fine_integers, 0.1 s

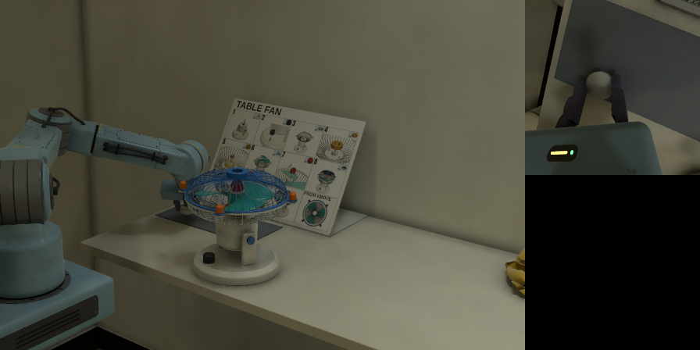R 692 142 39, 49 31 -81, 54 -84 0, 38. Camera -748 -1129 735, 77 56 -30, 60 -80 2
69242,14197,3868,-27229,-7993,-8795,3752

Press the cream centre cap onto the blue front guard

68235,13023,6400,-27312,-7820,-8833,10
